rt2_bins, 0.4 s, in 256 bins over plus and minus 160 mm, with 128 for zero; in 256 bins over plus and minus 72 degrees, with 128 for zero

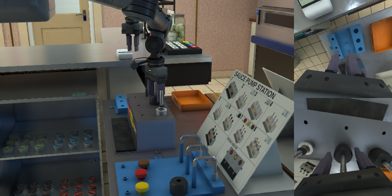R 454 -6 149, 0 0 -100, -30 95 0, 67. L 415 384 275, 0 0 -100, 86 -51 0, 26. Base. Camera 217 -1286 561, 15 94 -31, 99 -16 -2

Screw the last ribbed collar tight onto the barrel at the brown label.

0 128 116 177 128 128 160 74 128 128 128 128 128 128 186 128 128 128
